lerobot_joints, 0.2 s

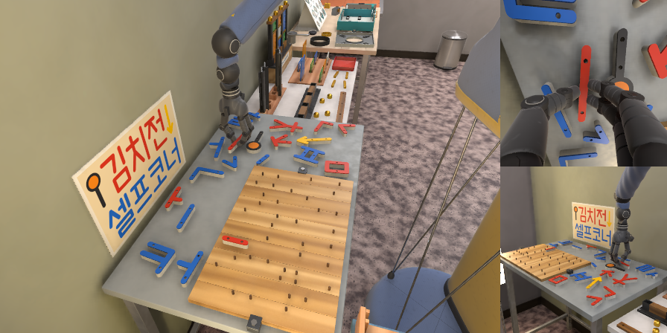R joints 94 45 -126 90 -58 5 -17, 773 -391 31, -4 3 -100, -89 46 5, 9, tips 0 -17 176, 15 15 178, -15 15 178. Torso joints 817. Base. Camera 685 655 724, 4 -78 -62, -100 0 -5
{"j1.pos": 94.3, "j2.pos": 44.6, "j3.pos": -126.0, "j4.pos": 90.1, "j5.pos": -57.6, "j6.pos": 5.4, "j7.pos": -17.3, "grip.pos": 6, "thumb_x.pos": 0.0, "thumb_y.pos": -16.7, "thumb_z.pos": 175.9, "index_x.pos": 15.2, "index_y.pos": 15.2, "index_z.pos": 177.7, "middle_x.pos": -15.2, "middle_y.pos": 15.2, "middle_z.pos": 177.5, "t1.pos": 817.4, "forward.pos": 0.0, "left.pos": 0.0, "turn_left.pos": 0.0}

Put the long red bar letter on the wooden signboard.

{"j1.pos": 96.6, "j2.pos": 44.9, "j3.pos": -125.9, "j4.pos": 92.2, "j5.pos": -59.1, "j6.pos": 6.1, "j7.pos": -13.9, "grip.pos": 0, "thumb_x.pos": 0.0, "thumb_y.pos": -5.0, "thumb_z.pos": 170.7, "index_x.pos": 15.2, "index_y.pos": 5.4, "index_z.pos": 173.8, "middle_x.pos": -15.2, "middle_y.pos": 5.4, "middle_z.pos": 173.8, "t1.pos": 812.9, "forward.pos": 0.0, "left.pos": 0.0, "turn_left.pos": 0.0}
